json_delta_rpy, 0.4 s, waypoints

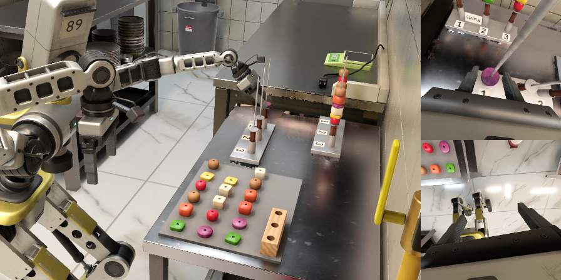R 279 -292 276, 0 0 -100, 0 -100 0, 110. L 610 505 121, 70 -11 -71, -16 -99 0, 51. Base. Camera 603 -1158 812, -10 88 -46, 99 14 5

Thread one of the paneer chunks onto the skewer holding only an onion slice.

{"right": {"position": {"x": 0.2, "y": 0.1, "z": 0.0}}, "left": {"position": {"x": -13.8, "y": 1.8, "z": 0.9}, "rotation": {"roll": 0.1, "pitch": 0.1, "yaw": 0.0}}}
